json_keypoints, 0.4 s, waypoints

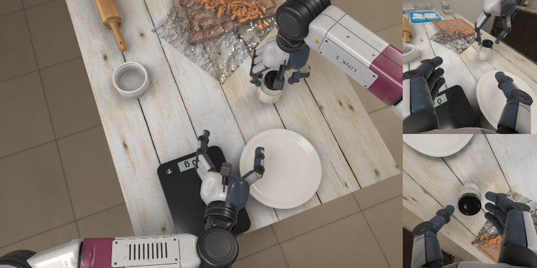R 711 -269 102, 0 0 -100, 53 85 0, 60, tips 0 -40 145, 23 37 147, 0 37 147, -23 37 147. L 575 -98 130, 79 -48 -38, -52 -85 0, 100, tips 0 60 145, 23 -58 147, 0 -58 147, -23 -58 147. Camera 407 28 830, 30 -10 -95, -35 -94 -1
{"right": {"points": [711.2, -269.3, 222.3, 690.2, -303.1, 102.3, 732.5, -235.5, 102.4], "thumb": [0.0, -40.2, 145.0], "index": [23.0, 37.2, 146.6], "middle": [0.0, 37.2, 146.6], "ring": [-23.0, 37.2, 146.6]}, "left": {"points": [479.8, -40.5, 175.3, 543.2, -149.7, 129.8, 605.9, -46.9, 129.7], "thumb": [0.0, 59.7, 145.0], "index": [23.0, -58.3, 146.6], "middle": [0.0, -58.3, 146.6], "ring": [-23.0, -58.3, 146.6]}}

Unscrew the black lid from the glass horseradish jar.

{"right": {"points": [711.4, -269.7, 210.3, 694.0, -297.3, 90.3, 728.7, -241.2, 90.4], "thumb": [0.0, -32.8, 145.0], "index": [23.0, 29.6, 146.7], "middle": [0.0, 29.6, 146.7], "ring": [-23.0, 29.6, 146.7]}, "left": {"points": [480.2, -39.8, 174.7, 543.8, -148.9, 129.2, 606.3, -46.3, 129.1], "thumb": [0.0, 59.9, 144.3], "index": [23.0, -58.2, 146.2], "middle": [0.0, -58.2, 146.2], "ring": [-23.0, -58.2, 146.2]}}
